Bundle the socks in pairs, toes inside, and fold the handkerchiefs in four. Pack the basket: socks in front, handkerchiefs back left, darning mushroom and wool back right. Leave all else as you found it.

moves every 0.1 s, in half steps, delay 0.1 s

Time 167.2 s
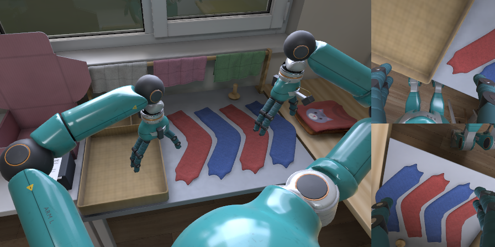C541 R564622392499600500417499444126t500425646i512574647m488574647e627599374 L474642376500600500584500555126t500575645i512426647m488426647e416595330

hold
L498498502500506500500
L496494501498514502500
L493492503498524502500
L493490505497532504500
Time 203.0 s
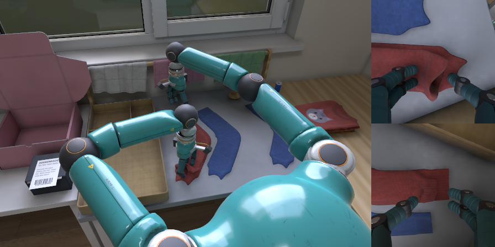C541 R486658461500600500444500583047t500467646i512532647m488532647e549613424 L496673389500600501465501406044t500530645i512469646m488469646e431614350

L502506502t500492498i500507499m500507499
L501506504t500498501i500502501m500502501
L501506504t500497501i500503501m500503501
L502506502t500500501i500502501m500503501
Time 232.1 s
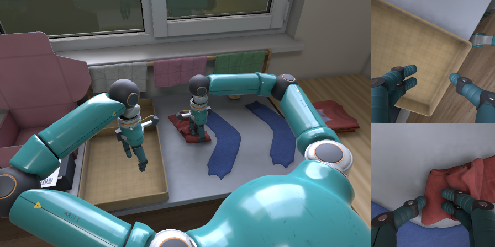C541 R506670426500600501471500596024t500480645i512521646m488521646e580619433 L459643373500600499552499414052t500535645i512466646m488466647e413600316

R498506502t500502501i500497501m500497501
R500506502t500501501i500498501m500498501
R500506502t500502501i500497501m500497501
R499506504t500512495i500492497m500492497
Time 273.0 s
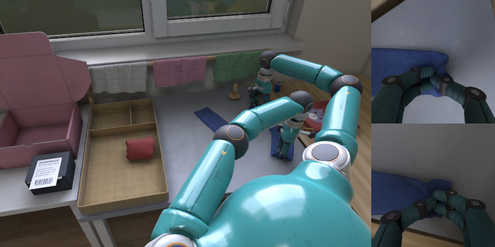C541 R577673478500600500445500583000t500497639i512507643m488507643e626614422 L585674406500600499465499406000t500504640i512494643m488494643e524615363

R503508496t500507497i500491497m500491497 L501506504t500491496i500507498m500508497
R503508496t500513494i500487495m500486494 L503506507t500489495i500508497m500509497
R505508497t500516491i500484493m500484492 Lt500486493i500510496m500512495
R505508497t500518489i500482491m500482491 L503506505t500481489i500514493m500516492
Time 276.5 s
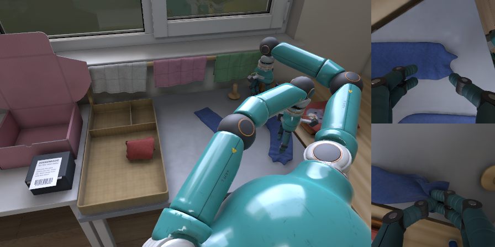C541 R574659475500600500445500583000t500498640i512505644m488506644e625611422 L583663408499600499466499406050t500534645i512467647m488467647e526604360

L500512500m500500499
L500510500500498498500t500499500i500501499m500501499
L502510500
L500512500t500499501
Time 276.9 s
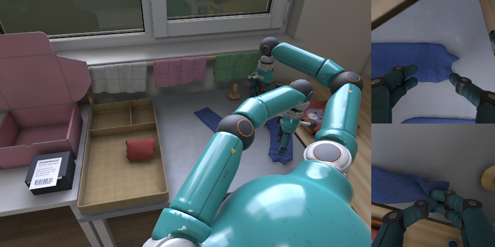C541 R574659475500600500445500583000t500498640i512505644m488506644e625611422 L583665408500600499466499406050t500534645i512467647m488468647e525605361

L502512500
L500512500502498500500
L500512500
L500510500
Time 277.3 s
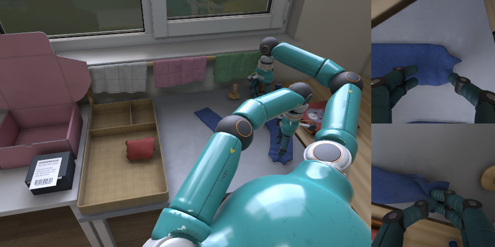C541 R574659475500600500445500583000t500498640i512505644m488506644e625611422 L583668408500600500467500406048t500533646i512468646m488468646e525606361

L502512500
L502510500
L500508500
hold
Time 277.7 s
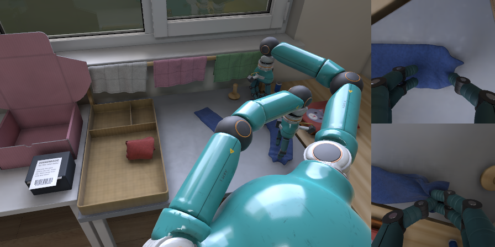C541 R574659475500600500445500583000t500498640i512505644m488506644e625611422 L583670408500600500467500406048t500533646i512468646m488468646e525607361

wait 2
L500500500
L500504500
L500506500
L500508500
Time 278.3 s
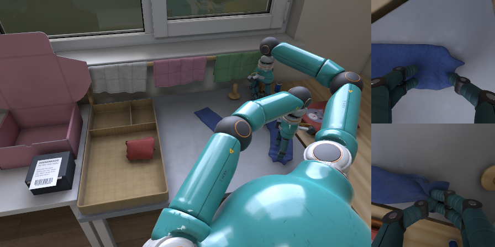C541 R574659475500600500445500583000t500498640i512505644m488506644e625611422 L583671408500600500467500406048t500533646i512468646m488468646e524607362

L500506500
L500506500
L500506500
L500508500
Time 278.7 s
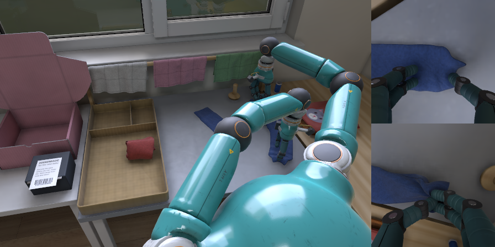C541 R574659475500600500445500583000t500498640i512505644m488506644e625611422 L583672408500600500467500406048t500533646i512468646m488468646e524608362

L500508500
L500508500
hold
Li500500501
L500506500
Lm500499501
hold
Li500499501
hold
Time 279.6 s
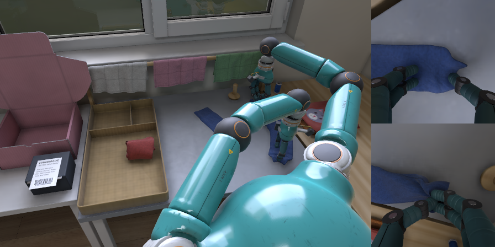C541 R574659475500600500445500583000t500498640i512505644m488506644e625611422 L583673408500600501467501406048t500533646i512469647m488469647e524608362

Lt500499500
Lt500499499
Lt500497499i500502500m500502500
Lt500492498i500506499m500506499
Lt500488497i500510498m500509498
L500506498t500488497i500510498m500510498
Lt500487497i500511498m500511498
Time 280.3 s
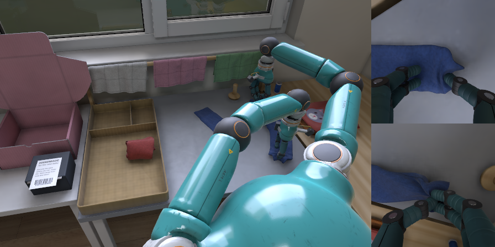C541 R574659475500600500445500583000t500498640i512505644m488506644e625611422 L583673408500600501467501406033t500524643i512475645m488475645e524608362

L500506498t500494499i500507499m500507499
Lt500498501i500503500m500503500
Lt500502502i500501501m500500501
L500506498t500503503i500499502m500499502
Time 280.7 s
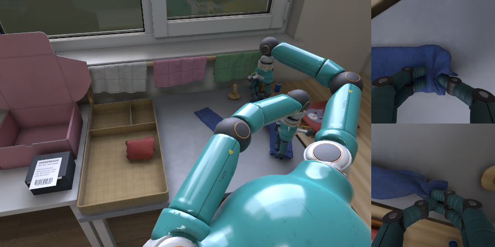C541 R574659475500600500445500583000t500498640i512505644m488506644e625611422 L583674408500600501467501406018t500517642i512482644m488482644e524609362

Lt500503502
Lt500503501m500498501
Lt500505501i500496501m500496501
Lt500507501i500494501m500494501
L500506498t500508502i500493502m500493502
Lt500507502i500492502m500493502
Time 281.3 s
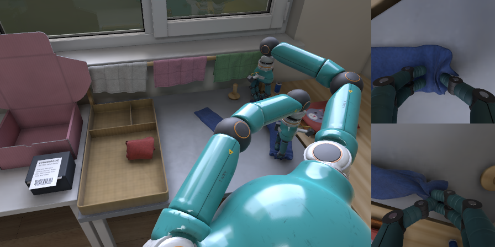C541 R574659475500600500445500583000t500498640i512505644m488506644e625611422 L583673408500600501467501405022t500520644i512481645m488481645e524608362

Lt500506502i500493502m500493502
Lt500502501i500497501m500497501
L500506500m500498501
Lt500498499i500501500m500501500
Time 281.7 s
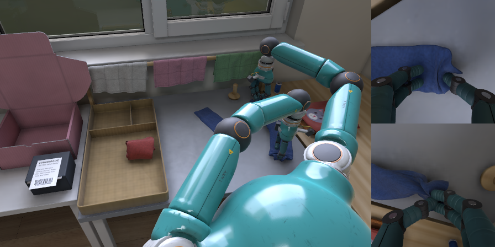C541 R574659475500600500445500583000t500498640i512505644m488506644e625611422 L583673408500600500467500406031t500524645i512477646m488477646e524608362

Lt500488496i500509498m500509498
Lt500478492i500516495m500516495
Lt500477491i500518494m500517494
Lt500481491i500517494m500516494
L500504500t500491497i500510498m500509498
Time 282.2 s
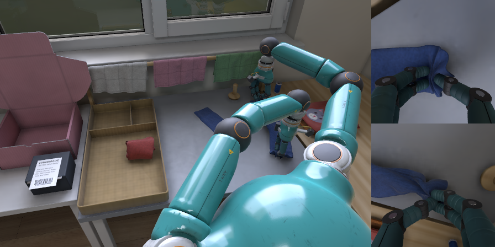C541 R574659475500600500445500583000t500498640i512505644m488506644e625611422 L583674408500600500467500406001t500507639i512489643m488489642e524609362

L500504500t500497500i500505500m500504500
L500506500t500501502i500501501m500501501
Lt500502502i500500501m500499501
Lt500503503i500498502m500498502
Lt500503502
Lt500505502i500496502m500496502
Lt500507503i500495503m500495503
L500506498t500508504i500494504m500494504
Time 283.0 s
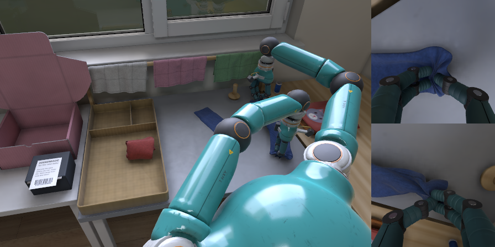C541 R574659475500600500445500583000t500498640i512505644m488506644e625611422 L583674408500600500467501405003t500510643i512490644m488490644e524609362

Lt500503502i500496502m500496502
Lt500492498i500504499m500504499
L500508500t500484492i500511495m500511495
Lt500485493m500511496
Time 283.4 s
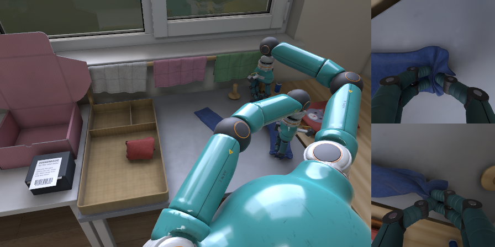C541 R574659475500600500445500583000t500498640i512505644m488506644e625611422 L583674408500600500467501405003t500510643i512490645m488490645e524608362

Lt500484492i500513495m500513495
Lt500483491i500514495m500514495
Lt500477486i500519491m500518491
Lt500476484i500520490m500520490
Lt500475484i500520490
L500506498
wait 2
R496490497 L500490500
R488478496 L498472502
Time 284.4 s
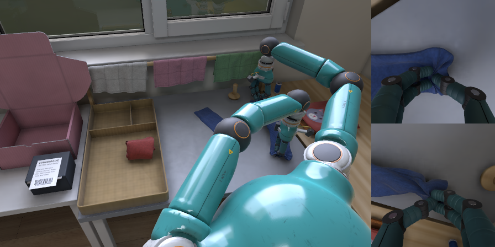C541 R574659475500600500445500583000t500498640i512505644m488506644e625611422 L583674408500600501467501405000t500507643i512492644m488492644e524609362

R477474492 L495454503
R469476491 L491444503498502500500
R463480492 L484446499
R459484493 L476450498
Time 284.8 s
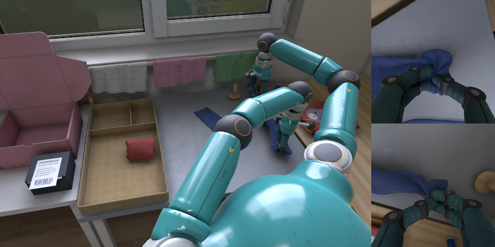C541 R570654474500600500445500583000t500498640i512505644m488506644e623610423 L582665408500600500467500406000t500507643i512492644m488493644e524605361

R457490493 L464456494500502502500e455472513
R457492491 L457464491
R455494492 L451470490500502500500e430478519
R455498492 L449476489e428484516
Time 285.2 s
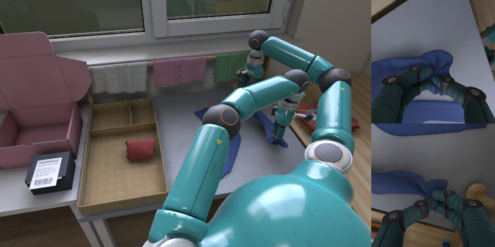C541 R561651472501600500444500583000t500498640i512505644m488506644e617610426 L575655407499600500465499406000t500507642i512492644m488493644e515598363

R455500492 L445484489e429482510
R455500490 L443492486
R455500490 L441498486
R455500492 L441500486
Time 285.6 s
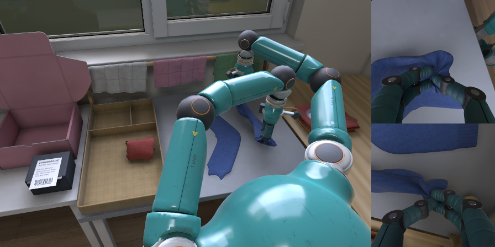C541 R551651470501600500445501583000t500498640i512505644m488506644e610611428 L563652405500600500465500406000t500507642i512492644m488493644e499594366

R455502492 L441500488
R457500491 L443500488
R463500492e475496504 L453502490
R472500495e479492503 L465500492
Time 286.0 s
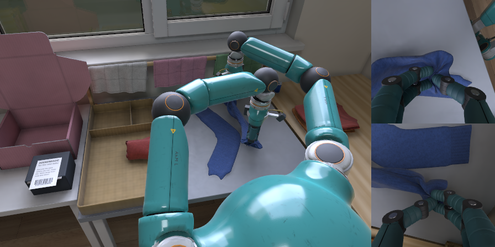C541 R541651468501600500445501583000t500498640i512505644m488506644e603611430 L550651402500600500465500406000t500507642i512492644m488493644e485592366

R486500498 L481500495
R496500499
hold
hold
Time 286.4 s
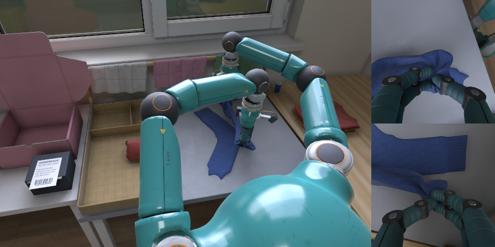C541 R537651467501600500445501583000t500498640i512505644m488506644e600610431 L546652401500600500465500406000t500507642i512492644m488493644e479592366

R498510500 L498510500
R494520499 L494520499
R490528498 L490528498
R486530498 L486530498
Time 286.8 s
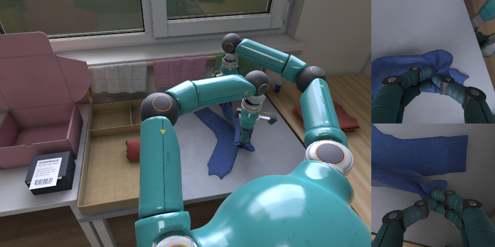C541 R537653467501600500445501583000t500498640i512505644m488506644e600611431 L545654401500600500465500406000t500507642i512492644m488493644e479593366

R480528497 L478526496
R472522495 L473522493e474502498
R469518493 L469518493e470500495
R469516493502500500500 L469516493e468502495
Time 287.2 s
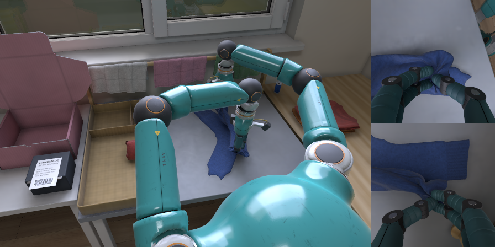C541 R532659466501600499445501583000t500498640i512505644m488506644e597613432 L541660400500600500465500406000t500507642i512492644m488493644e474595366

R468520495 L468518495
R470520495 L470520495
R472524495 L471524493
R474524496 L473524493
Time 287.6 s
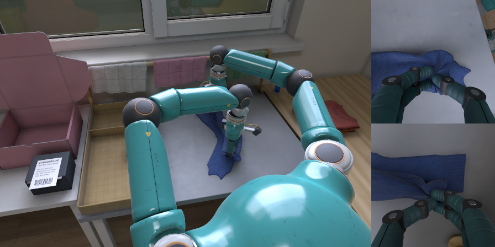C541 R526663465501600500445500583000t500498640i512505644m488506644e592615433 L534664398500600500465500406000t500507642i512492644m488493644e468596365

R474526496 L475528494
R475526494 L476526496
R479522494 L478522496
R486516498 L485516495
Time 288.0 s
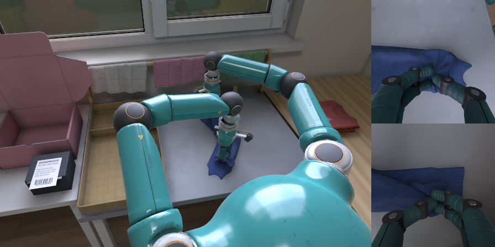C541 R520668464501600500445500583000t500498640i512505644m488506644e588618433 L528669397500600500465500406000t500507642i512492644m488493644e462599365

R492508499 L492508499
hold
L500500500
hold
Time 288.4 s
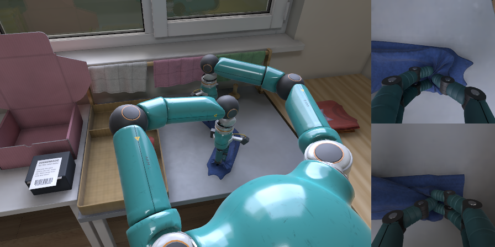C541 R518670463501600500445500583000t500498640i512505644m488506644e586619433 L526671397500600500465500406000t500507642i512492644m488493644e460600364

Rm500480490
R500500502t500513493i500488494m500486494 L500500498t500483490i500514494m500514494
R499500504t500498501i500501500m500499499 L498500498t500498499i500501500m500501500
R497500506t500486505i500510503m500510502 L499500496t500509502i500492502m500492502
Rt500486505 L499500496t500511503i500491502m500491502
R497500504t500482504i500514502m500514502 L499500496t500514503i500487502m500487502
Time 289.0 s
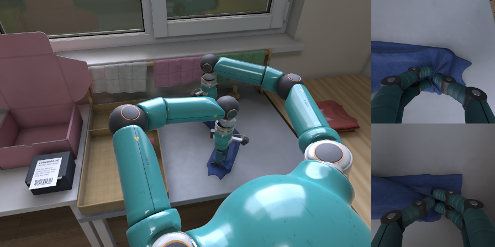C541 R517670464501600500445500583001t500491643i512509645m488509645e585619433 L526671396500600500465500406004t500510643i512489645m488489645e460600364

R497500504t500493502i500506501m500506501 L499500496t500508501i500493501m500493501
R497502504t500493500i500507500m500507500 Lt500506500i500494500m500494500
R497502504t500498500m500503500 L498500498t500503500i500497500m500496500
R497500504t500495500i500506500m500505500 L497500495t500504500i500496500m500496500
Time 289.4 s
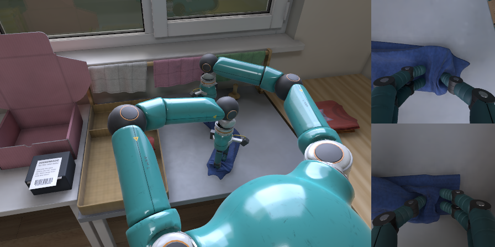C541 R517670465501600500445500583023t500479646i512519647m488519647e585619433 L526671395500600500465500406025t500521645i512480646m488480646e459599364

R497500504t500497500i500503500 Lt500504500i500496500m500496500
R497500504t500495500i500505500m500505500 L499502496t500505500i500495500m500496500
R497500504t500497500i500503500 L499502496i500496500m500496500
R497500504t500495500i500505500m500505500 L499500496t500504500i500495500m500495500
